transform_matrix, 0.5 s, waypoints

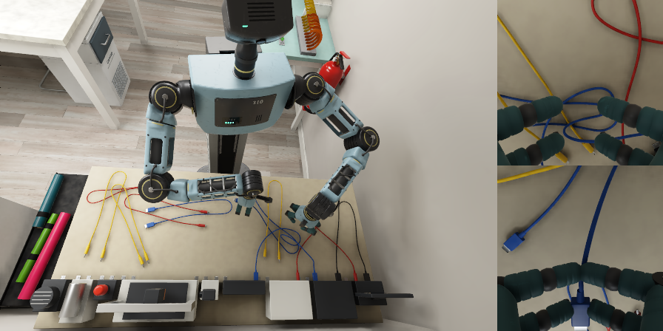R 340 -8 90, 0 0 -100, 90 -44 0, 0, tips 19 -5 108, 19 7 108, -19 13 107, -19 -13 107. L 456 194 96, 0 0 -100, 75 66 0, 26, tips 19 21 109, 19 -21 109, -19 -21 109, -19 21 109. Base. Camera 598 -167 984, -42 21 -88, 21 97 13
right matrix: 0.439 0.898 0.002 0.340 0.898 -0.439 0.001 -0.008 0.002 0.001 -1.000 0.090; gripper: 0.000; thumb: 0.019 -0.005 0.108; index: 0.019 0.007 0.108; middle: -0.019 0.013 0.107; ring: -0.019 -0.013 0.107
left matrix: -0.657 0.754 0.002 0.456 0.754 0.657 0.005 0.194 0.002 0.005 -1.000 0.096; gripper: 0.026; thumb: 0.019 0.021 0.109; index: 0.019 -0.021 0.109; middle: -0.019 -0.021 0.109; ring: -0.019 0.021 0.109
base: 0.000 0.000 0.000

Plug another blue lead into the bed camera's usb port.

right matrix: -0.292 0.957 0.003 0.408 0.956 0.292 -0.016 -0.073 -0.016 -0.002 -1.000 0.086; thumb: 0.019 0.005 0.099; index: 0.019 -0.009 0.094; middle: -0.019 -0.002 0.095; ring: -0.019 0.003 0.094
left matrix: 0.029 1.000 -0.001 0.385 1.000 -0.029 0.004 0.139 0.004 -0.001 -1.000 0.089; thumb: 0.019 0.021 0.110; index: 0.019 -0.022 0.109
